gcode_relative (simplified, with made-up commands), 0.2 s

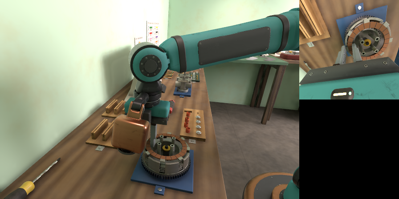R 681 360 68, -1 -1 -100, -99 -12 1, 19. Camera 532 744 371, 32 -86 -39, -93 -36 1

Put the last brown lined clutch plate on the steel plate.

G91 G1 X-0.3 Y-0.7 Z-0.4 A0.0 B0.0 C0.0 S30.3
